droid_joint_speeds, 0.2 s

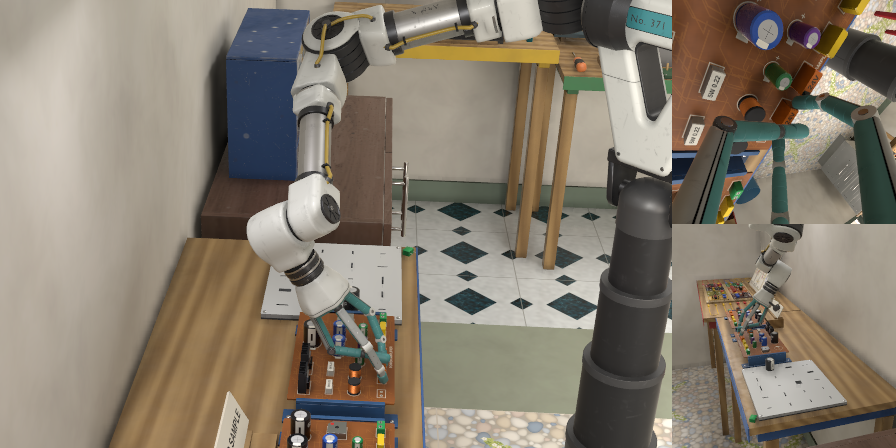R joints 67 51 -99 93 109 -67 -103, 420 -202 46, -39 40 -83, -58 59 56, 33, tips 0 24 184, 19 6 201, -24 6 202. Torso joints 521. Base. Camera 1445 790 1033, -61 -65 -45, -74 67 2

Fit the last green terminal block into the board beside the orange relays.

[0.00, 0.00, 0.00, 0.00, 0.00, 0.00, 0.00, 0.79, 0.000, 0.000, 0.000, 0.008, -0.003, 0.002, -0.005, 0.002, 0.000, 0.000, 0.000, 0.000, 0.00]
